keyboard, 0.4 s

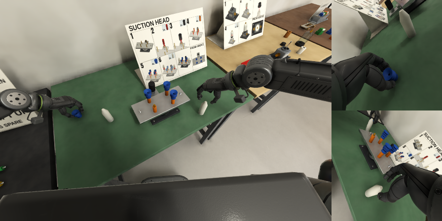R 169 405 320, 0 100 0, -85 0 53, 38, tips 13 14 104, 20 65 105, 5 65 105, -9 34 55, -18 33 50. L -412 484 303, 0 100 0, -64 0 -77, 25, tips 13 -17 104, 20 -57 106, 5 -52 106, -8 -34 56, -18 -33 50. Base. Camera 509, 0 84 55, 100 0 0

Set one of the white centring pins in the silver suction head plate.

R> x1 L> d1 r6 x18 thumb 0 -10 -2 index -1 7 -1 middle 0 0 -2 ring 0 0 -3 little 0 0 -2
